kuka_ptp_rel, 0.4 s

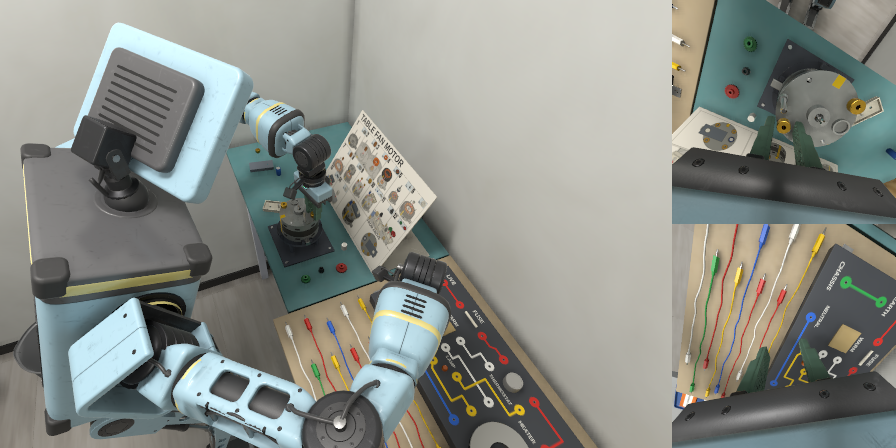R joints 140 58 -118 100 -77 84 -83, 496 -355 1013, -1 -1 -100, 86 52 -1, 42. L joints 125 21 -102 94 101 -82 78, 498 66 992, 0 0 -100, -13 99 0, 26. Torso joints 438. Base. Camera 158 -608 1794, 35 56 -75, 87 -50 3

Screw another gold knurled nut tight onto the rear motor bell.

R: PTP_REL {A1 -0.05, A2 0.01, A3 -0.03, A4 0.02, A5 -0.02, A6 -0.05, A7 0.00}
L: PTP_REL {A1 2.92, A2 -0.61, A3 -3.95, A4 0.17, A5 2.64, A6 3.30, A7 50.87}
